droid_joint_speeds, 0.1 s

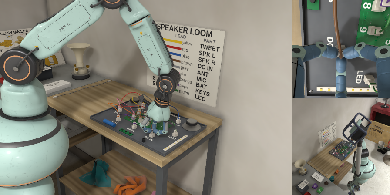R joints 43 43 106 27 41 -42, 350 -262 31, 3 29 -96, 91 -40 -9, 7, tips 0 -14 132, 11 7 132, -6 3 128. Torso joints 306. Base. Camera -412 -900 603, 69 61 -39, 67 -74 2

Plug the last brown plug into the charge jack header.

[-0.01, 0.02, -0.03, 0.00, 0.00, 0.01, 1.00, 0.000, 0.000, 0.000, 0.000, 0.000, 0.000, 0.000, 0.000, 0.000, 0.000, 0.000, 0.000, 0.00]
